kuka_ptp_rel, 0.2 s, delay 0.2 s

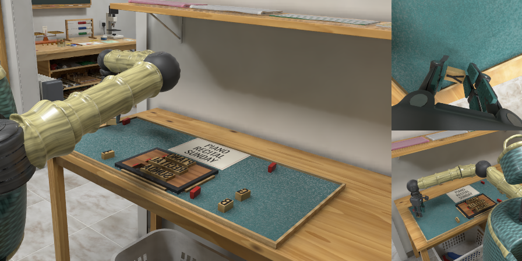R joints 102 -5 80 75 -76 -83 -153, 707 321 65, 0 -1 -100, -78 63 -1, 41. Torso joints 502. Camera -206 -1054 601, 67 66 -34, 71 -70 4

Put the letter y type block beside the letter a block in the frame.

PTP_REL {A1 1.95, A2 3.95, A3 -0.85, A4 6.56, A5 0.84, A6 0.65, A7 14.99}
GRIP(31.0)
